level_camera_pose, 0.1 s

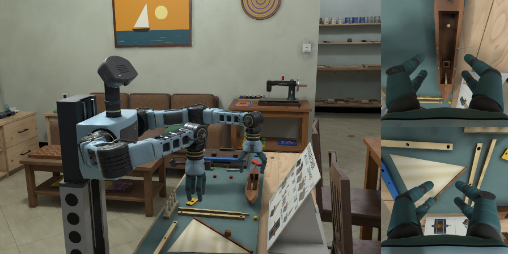R 10 545 1295, 1 100 1, 19 -1 98, 39, tips 19 -28 131, 19 27 131, -19 28 131, -19 -27 131. L 258 577 1639, -1 100 0, 98 1 -20, 71, tips 19 44 131, 19 -44 131, -19 -44 131, -19 44 131. Base. Camera 687, 0 23 97, 100 2 0
R502636574501600501519499598039t500500500i500500500m500500500r500500500 L564644660499600500598501480071t500500500i500500500m500500500r500500500 B500500500

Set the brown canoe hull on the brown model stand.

R498634552500600500519500598039 L566646658500600500598500480072
